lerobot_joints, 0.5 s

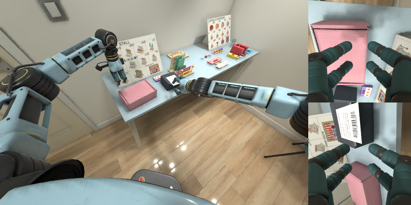R joints 94 29 -113 87 -130 25 58, 646 -23 863, 65 46 -61, -53 -32 -79, 27, tips 19 -22 131, 19 21 131, -19 22 131, -19 -21 131. L joints 86 48 -78 74 -95 98 74, 561 314 916, 0 -1 -100, 67 74 0, 23, tips 19 20 131, 19 -19 131, -19 -19 131, -19 19 131. Torso joints 615. Base. Head 12 51. Camera 129 16 1309, 61 13 -78, 21 -98 0
{"right_j1.pos": 93.6, "right_j2.pos": 29.1, "right_j3.pos": -113.2, "right_j4.pos": 87.5, "right_j5.pos": -129.9, "right_j6.pos": 25.0, "right_j7.pos": 57.7, "right_grip.pos": 24, "right_thumb_x.pos": 18.6, "right_thumb_y.pos": -22.2, "right_thumb_z.pos": 131.0, "right_index_x.pos": 18.6, "right_index_y.pos": 21.2, "right_index_z.pos": 130.6, "right_middle_x.pos": -18.6, "right_middle_y.pos": 21.8, "right_middle_z.pos": 130.8, "right_ring_x.pos": -18.6, "right_ring_y.pos": -21.2, "right_ring_z.pos": 130.6, "left_j1.pos": 86.5, "left_j2.pos": 48.0, "left_j3.pos": -77.9, "left_j4.pos": 74.5, "left_j5.pos": -94.7, "left_j6.pos": 98.1, "left_j7.pos": 74.0, "left_grip.pos": 20, "left_thumb_x.pos": 18.6, "left_thumb_y.pos": 19.7, "left_thumb_z.pos": 131.0, "left_index_x.pos": 18.6, "left_index_y.pos": -19.1, "left_index_z.pos": 130.7, "left_middle_x.pos": -18.6, "left_middle_y.pos": -19.3, "left_middle_z.pos": 130.6, "left_ring_x.pos": -18.6, "left_ring_y.pos": 19.2, "left_ring_z.pos": 130.7, "t1.pos": 614.7, "forward.pos": 0.0, "left.pos": 0.0, "turn_left.pos": 0.0, "pan.pos": 11.9, "tilt.pos": 51.0}

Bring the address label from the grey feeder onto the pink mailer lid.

{"right_j1.pos": 91.5, "right_j2.pos": 28.9, "right_j3.pos": -116.3, "right_j4.pos": 76.5, "right_j5.pos": -128.1, "right_j6.pos": 7.9, "right_j7.pos": 49.0, "right_grip.pos": 25, "right_thumb_x.pos": 18.6, "right_thumb_y.pos": -22.5, "right_thumb_z.pos": 131.1, "right_index_x.pos": 18.6, "right_index_y.pos": 21.9, "right_index_z.pos": 130.7, "right_middle_x.pos": -18.6, "right_middle_y.pos": 22.5, "right_middle_z.pos": 130.8, "right_ring_x.pos": -18.6, "right_ring_y.pos": -21.7, "right_ring_z.pos": 130.6, "left_j1.pos": 86.5, "left_j2.pos": 48.0, "left_j3.pos": -77.9, "left_j4.pos": 74.5, "left_j5.pos": -94.7, "left_j6.pos": 98.1, "left_j7.pos": 74.0, "left_grip.pos": 21, "left_thumb_x.pos": 18.6, "left_thumb_y.pos": 20.1, "left_thumb_z.pos": 131.1, "left_index_x.pos": 18.6, "left_index_y.pos": -19.6, "left_index_z.pos": 130.9, "left_middle_x.pos": -18.6, "left_middle_y.pos": -20.3, "left_middle_z.pos": 130.8, "left_ring_x.pos": -18.6, "left_ring_y.pos": 19.7, "left_ring_z.pos": 130.9, "t1.pos": 614.7, "forward.pos": 0.2, "left.pos": -0.2, "turn_left.pos": 0.0, "pan.pos": 11.8, "tilt.pos": 51.0}
